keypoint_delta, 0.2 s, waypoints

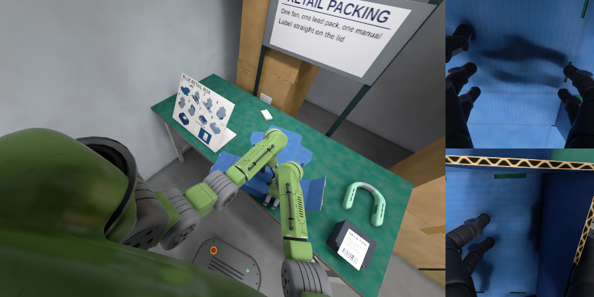R 238 777 275, 1 100 3, -46 3 -89, 77, tips 18 -46 146, 18 47 146, -18 47 146, -18 -45 146. L 209 761 409, 0 100 0, -89 0 46, 112, tips 18 64 147, 18 -64 147, -18 -64 147, -18 64 147. Base. Camera 793, 0 81 58, 100 0 0

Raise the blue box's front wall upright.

R497514500498501492502498500t501500500i500497501m500498500r500499501 L455426529563517419537467514t500490500i500516500m500517500r500483500 B500500500
